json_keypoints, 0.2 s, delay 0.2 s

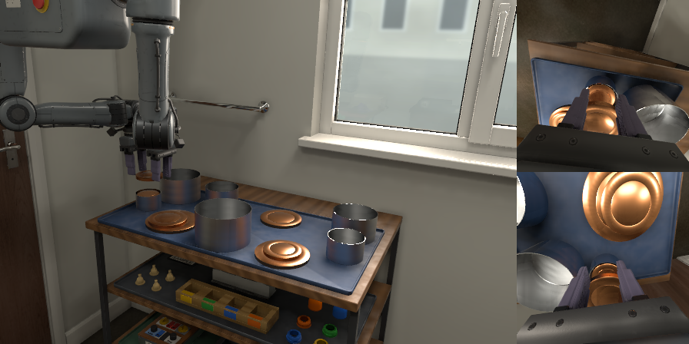R 347 18 134, -1 5 -100, -100 0 1, 45. L 346 128 135, 0 -6 -100, 100 2 0, 45. Base. Camera -709 -906 576, 85 44 -29, 47 -88 3
{"right": {"points": [347.2, 12.2, 253.5, 379.0, 18.4, 133.5, 314.1, 18.1, 133.8]}, "left": {"points": [346.3, 134.5, 255.3, 378.4, 128.2, 135.4, 313.7, 127.0, 135.6]}, "base": [0.0, 0.0, 0.000]}

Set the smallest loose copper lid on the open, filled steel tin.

{"right": {"points": [336.2, 20.6, 235.6, 375.1, 28.6, 117.9, 311.0, 27.6, 114.2]}, "left": {"points": [336.1, 133.9, 236.8, 375.6, 125.4, 119.3, 311.5, 124.4, 115.4]}, "base": [-0.1, 0.1, 0.000]}
